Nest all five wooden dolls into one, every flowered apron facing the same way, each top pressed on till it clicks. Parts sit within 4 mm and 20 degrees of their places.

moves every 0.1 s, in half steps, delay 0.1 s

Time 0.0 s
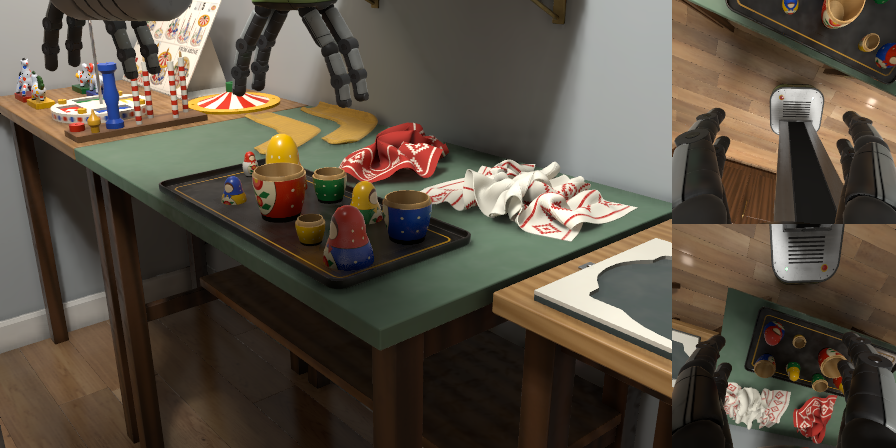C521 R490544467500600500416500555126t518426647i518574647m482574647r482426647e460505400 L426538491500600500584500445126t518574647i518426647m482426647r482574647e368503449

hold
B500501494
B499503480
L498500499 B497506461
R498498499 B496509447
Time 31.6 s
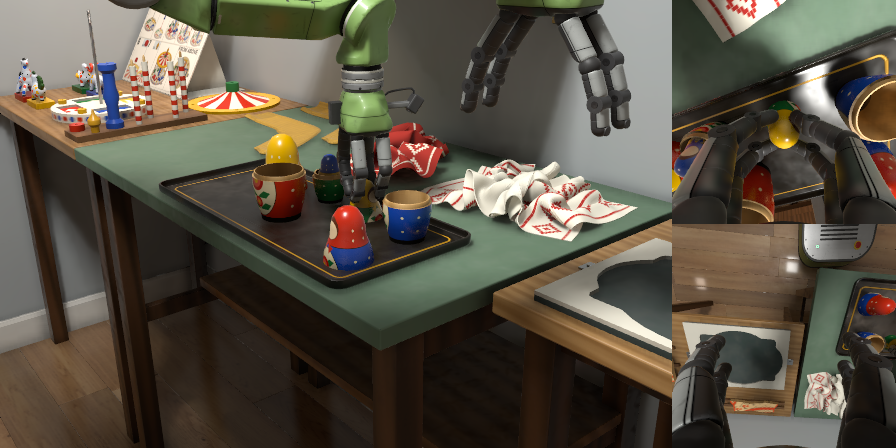C521 R551544431500600500432500574126t518426647i518574647m482574647r482426647e481501404 L510590511500600500526500403011t519513645i518486645m482487645r482515645e439509485

L480440530500466500500
L472432542500454500500i500518492
L467428550500444500500
L465432554499438502500
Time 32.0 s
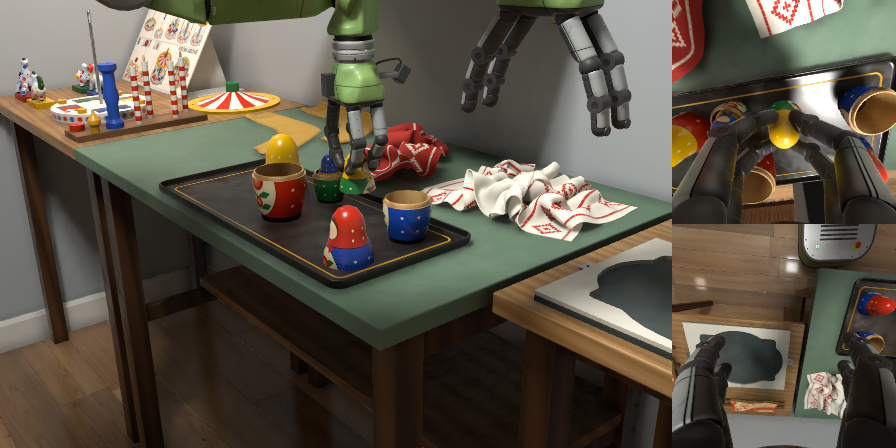C521 R551544431500600500432500574126t518426647i518574647m482574647r482426647e481501404 L507579517501600500547500412010t519512645i518486646m482487645r482515645e435509486

L464454555501434503500
L466478556501436503500
L469496547499446502500
L476498535500460500500
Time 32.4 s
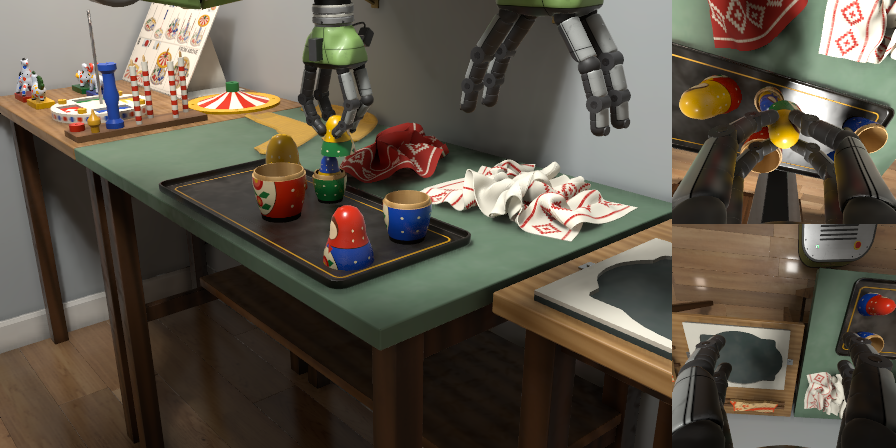C521 R551544431500600500432500574126t518426647i518574647m482574647r482426647e482501404 L500570528500600500581500441010t519512645i518486646m482487645r482515645e432509490

L487500518500478500500
L494498506502492501500
hold
hold
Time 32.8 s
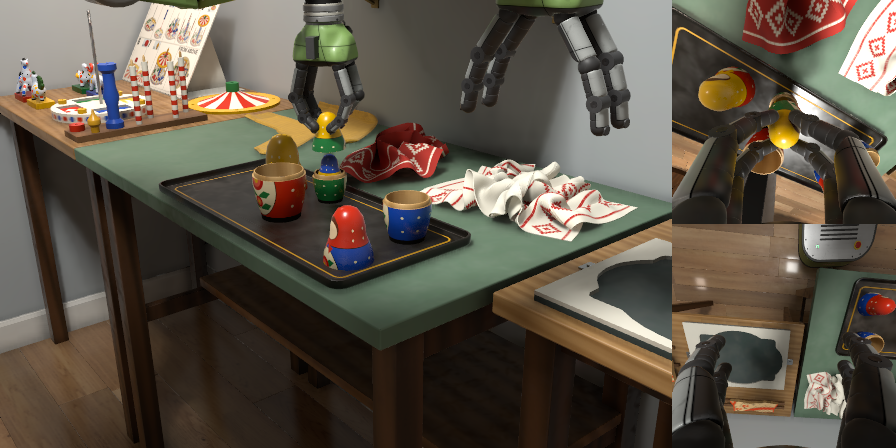C521 R551544431500600500432500574126t518426647i518574647m482574647r482426647e481501404 L497570533500600500591500457010t519512645i518486646m482487645r482515645e431509493

hold
hold
L497512501500494500500
L497526501498488499500
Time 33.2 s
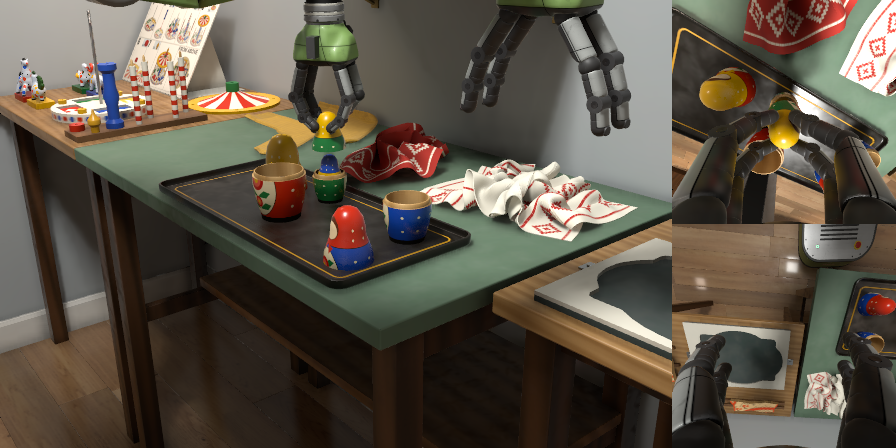C521 R551544431500600500432500574126t518426647i518574647m482574647r482426647e481501404 L497570533500600501591500457010t519512645i518486646m482487645r482515645e431509492

L496538500498490499500
L497542498
L498534499
L498520499
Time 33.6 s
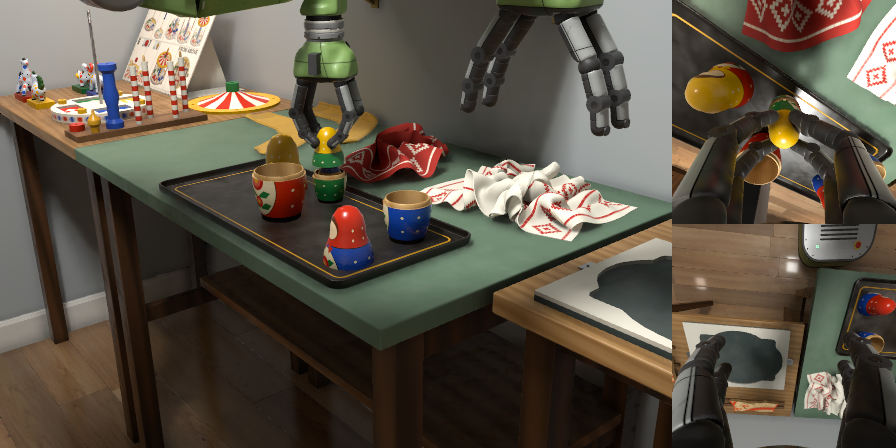C521 R551544431500600500432500574126t518426647i518574647m482574647r482426647e481501404 L497577533500600500593500463010t519512645i518486646m482487645r482515645e431511493

L497512498
L496512500
L497512501
L497512501
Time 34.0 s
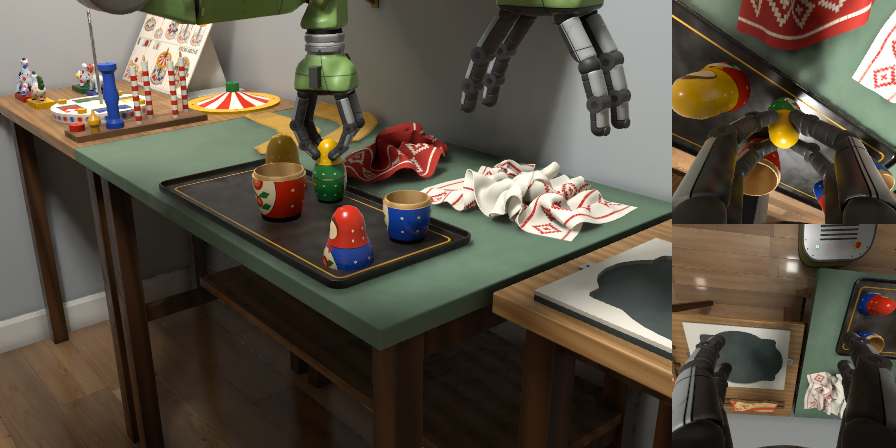C521 R551544431500600500432500574126t518426647i518574647m482574647r482426647e481501404 L497580533500600500593500463010t519512645i518486646m482487645r482515645e431511493

L497512498
hold
hold
L499490495500492500500
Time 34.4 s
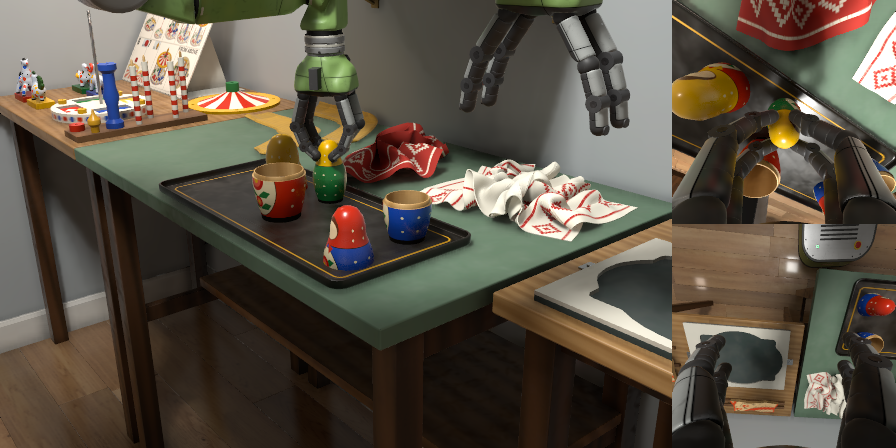C521 R551543431500600500432500574126t518426647i518574647m482574647r482426647e482501404 L497581533500600500593500463010t519512645i518486645m482487645r482515645e431511493

L502472489500482500500
L514460478501460498500
L520462463500438500500
L525468452500422500500i501518492m501517492r501481491
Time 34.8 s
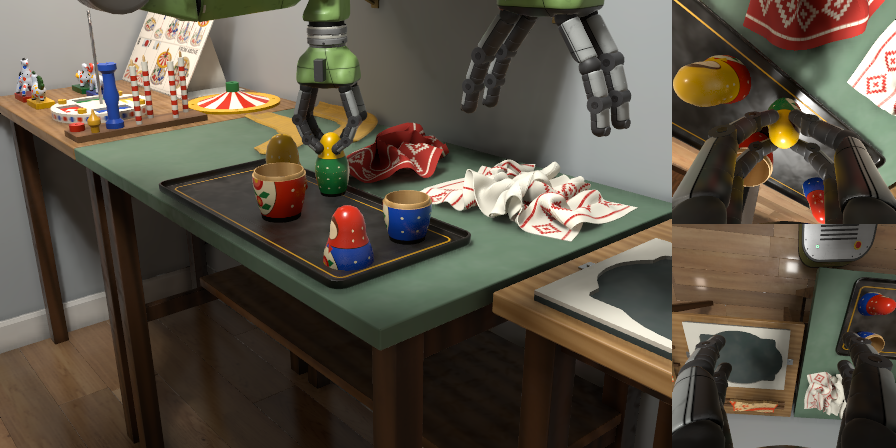C521 R551544431500600500432500574126t518426647i518574647m482574647r482426647e482501404 L499577531500600500597500477010t519512645i518486645m482487645r482515646e431511492

L527470451500416500500
L527474451500414500500
L529474452500414500500t499490496i501518492m501517493r501481492
L529476452500414500500i501518492m501517493r501481492
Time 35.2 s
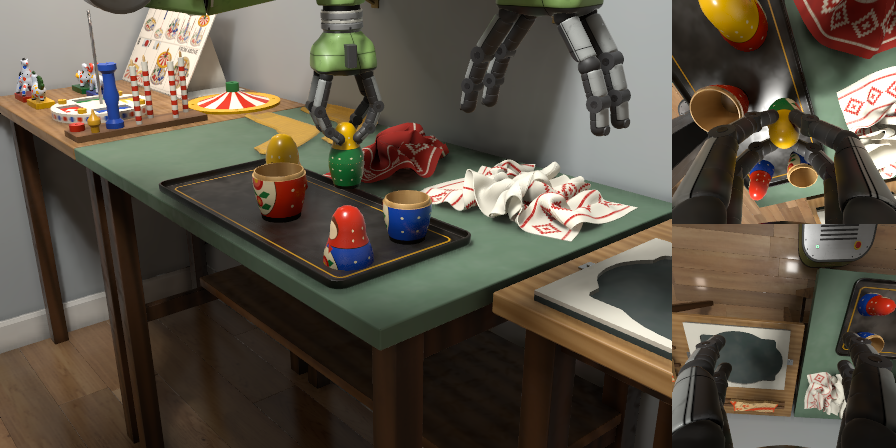C521 R551544431500600500432500574126t518426647i518574647m482574647r482426647e481501404 L504571521500600501594499534010t519512645i518486645m482487645r482515645e434511488

L529474452498414499500i501518492m501517492r501481491
L527474451497414501500i501518492m501517492r501481491
L526474450497414501500i501518492m501517492r501481491
L527478451500414500500i501518492m501517492r501481491
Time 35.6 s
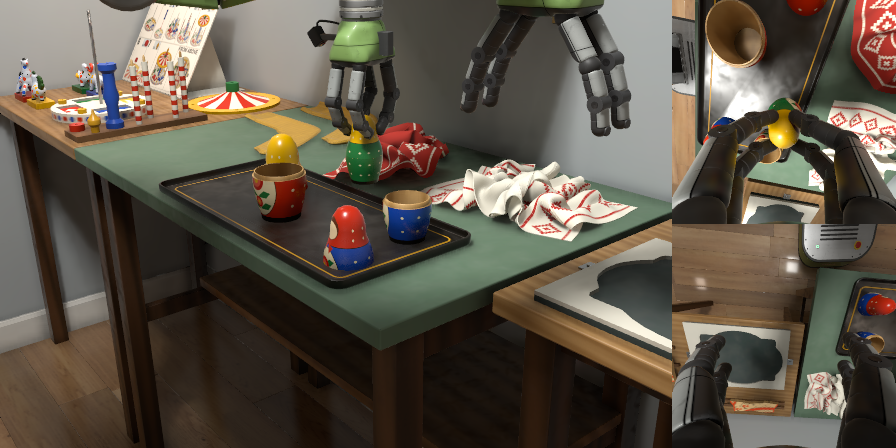C521 R551544431500600500432500574126t518426647i518574647m482574647r482426647e481501404 L510567512500600500563499578010t519512645i518486646m482487646r482514646e438509484

L527484451500414500500i501518492m501517492r501481491
L528490449500412500500i501518492m501517492r501481491
L527494451498412499500i502518492m502517492r501481491
L525496455498418499500i502518492m502517492r502481491
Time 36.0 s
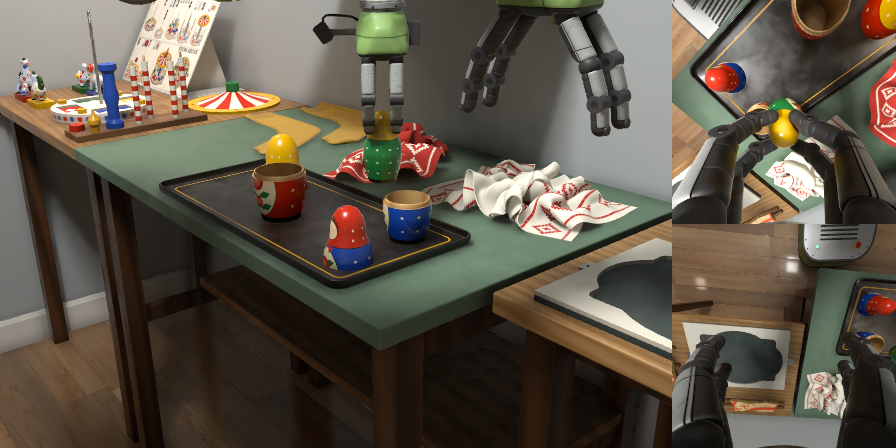C521 R551544431500600500432500574126t518426647i518574647m482574647r482426647e481501404 L517563500500600500498500600010t519512645i518486646m482487646r482514645e443507480

L523496458500424500500i502518492m502517492r502481491
L518496467500438500500i502518492m502517492r502481491
L513496475498456499500i502518492m502517492r502481491
L504498486498476499500i502518492m502517492r502481491
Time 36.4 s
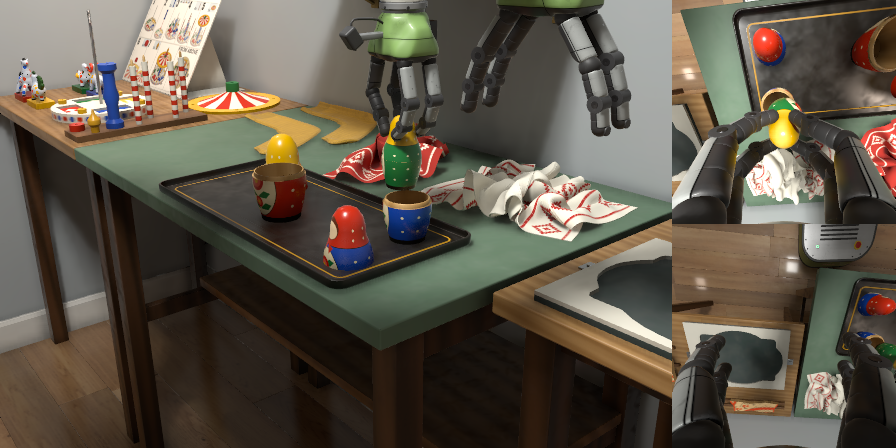C521 R551544431500600500432500574126t518426647i518574647m482574647r482426647e481501404 L522562492500600500451500587010t519512645i518486646m482487646r482514645e447505477

L499498495i502518492m502517492r502481491
Li502518492m502517492r502481491
Li502518492m502517492r502481491
Li502518492m502517492r502481491
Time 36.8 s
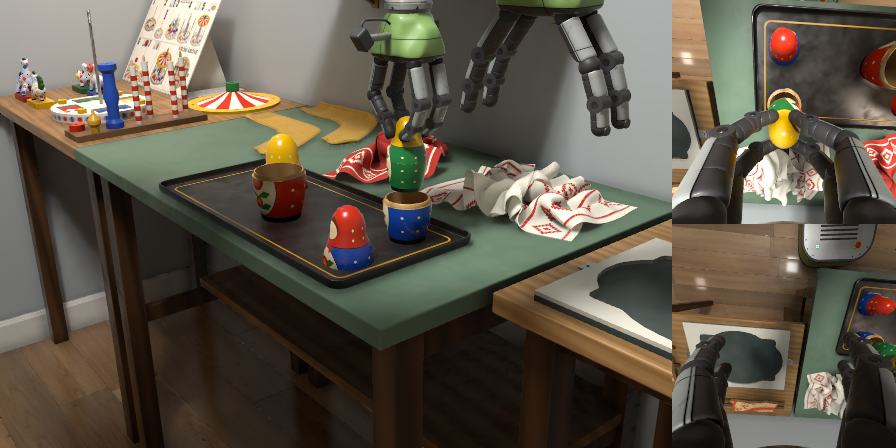C521 R551544431500600500432500574126t518426647i518574647m482574647r482426647e481501404 L524562490500600500438500579010t519512645i518486646m482487646r482514645e448505476

L497500501500498500500i502518492m502517492r502481491
L496512500501492498500i502518492m502517492r502480491
L496524500501488498500i502518492m502517492r502480491
L496536500i502518492m502518492r502481491
L497542501i502518492m502518492r502481491
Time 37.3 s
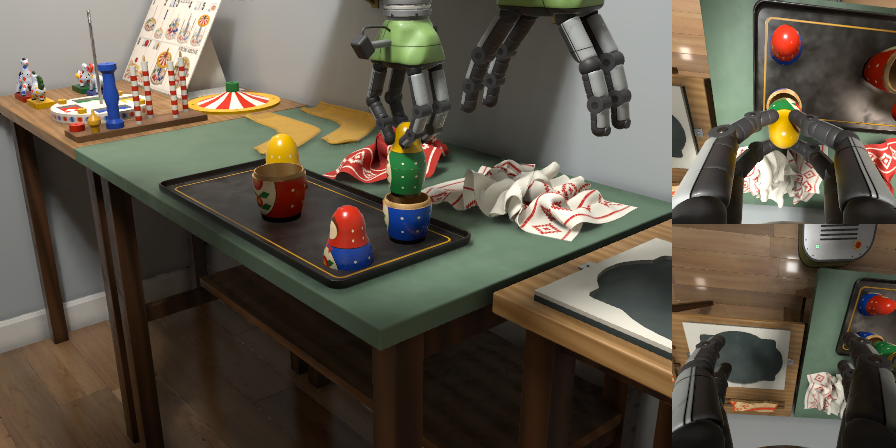C521 R551544431500600500432500574126t518426647i518574647m482574647r482426647e481501404 L524564490500600500436500576010t519512645i518486646m482487646r482514646e447506476

L496546500i502518492m502518492r502481491
L496544500i502518492m502517492r502480491
L497536501t498491496i502518492m502517492r502480491
L496528500i502518492m502517492r502481491
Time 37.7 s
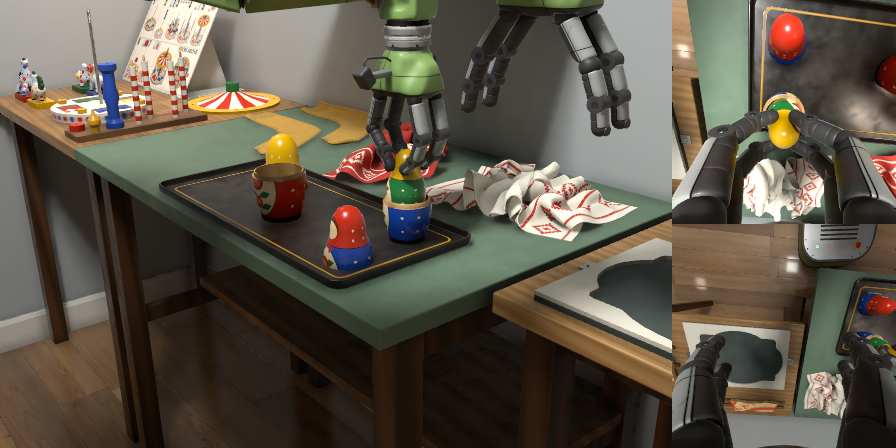C521 R551544431500600500432500574126t518426647i518574647m482574647r482426647e481501404 L524575490500600500434500575010t519512645i518486646m482487646r482514646e447506476

L496518500i502518492m502518492r502481491
L497508501i502518492m502518492r502481491
L497502501i502518492m502518492r502481491
Li502518492m502517492r502481491
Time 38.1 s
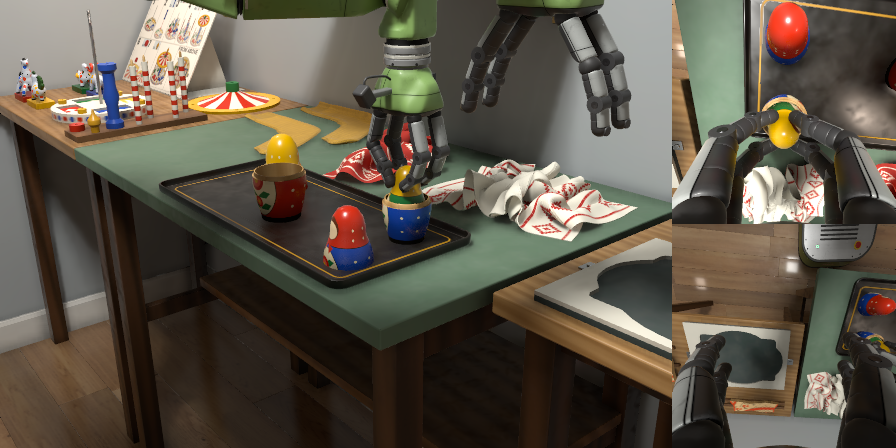C521 R551544431500600500432500574126t518426647i518574647m482574647r482426647e481501404 L524579490500600500434500575010t518512645i518486646m482487646r482514645e448506476

Li502518492m502517492r502481491
Li502518492m502517492r502481491
Lt499493497i502514494m502513494r502485494
Lt500498499i501505498m501505498r501495498
L496498500t500501500i500499500m500499500r500501500
L496496500t500501500
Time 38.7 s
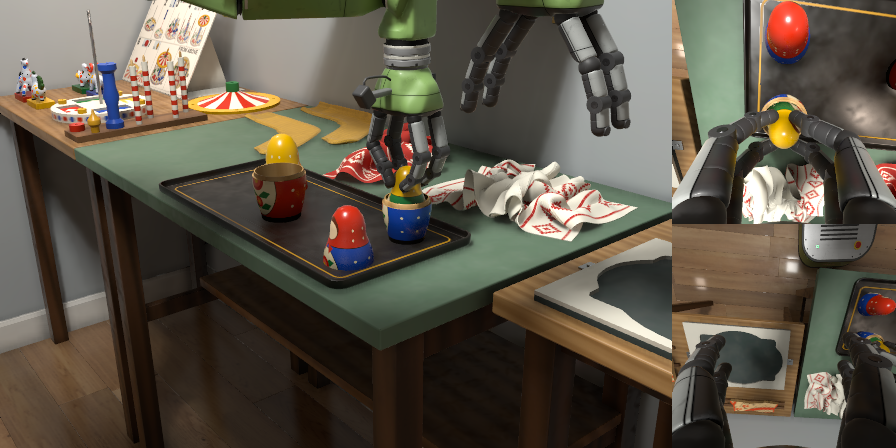C521 R551544431500600500432500574126t518426647i518574647m482574647r482426647e481501404 L524579490501600500434500575011t519513645i518486646m482487646r482515646e448506476

L497496501500498500500t500502500i500498500m500498500r500502500
L498494499t500502500i500498500m500498500r500502500
L498488499500500500500t500506500i500494500m500494500r500506500
L496472500t499514500i500488500m500487500r500512500
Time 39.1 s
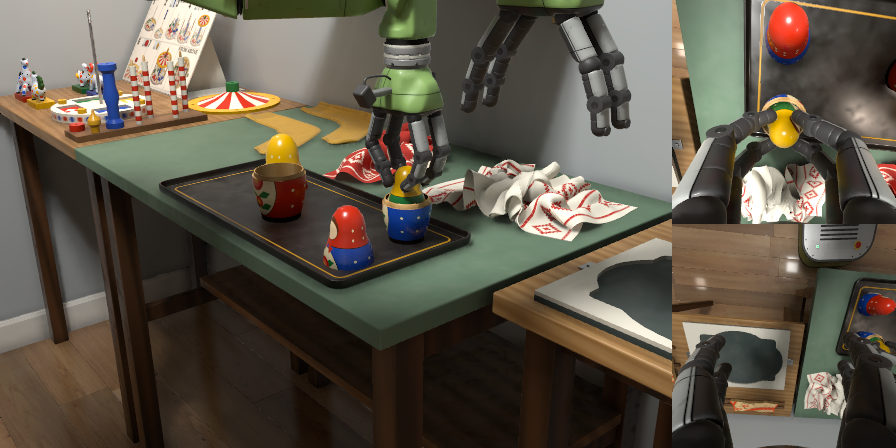C521 R551544431500600500432500574126t518426647i518574647m482574647r482426647e481501404 L524579490500600500433500575015t519515646i518484646m482484646r482517646e448506476

L492456498500504500500t500517501i500483501m500483501r500516501
L474458482500520500500
L455470466500536500500
L442486453500548500500t500502500
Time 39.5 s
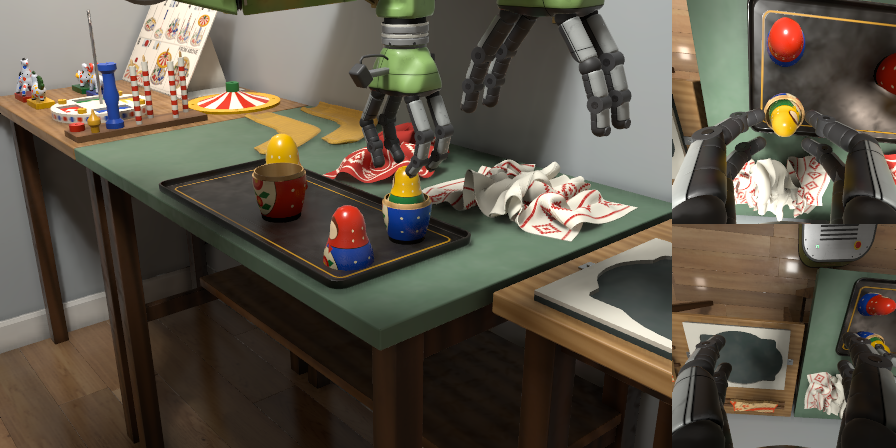C521 R551544431500600500432500574126t518426647i518574647m482574647r482426647e481501404 L522572489501600500438500578047t519532646i518469647m482469647r482532647e445508475

L437494450502554501500
L437502450501552503500
L442504453501548503500
L455504463499540502500
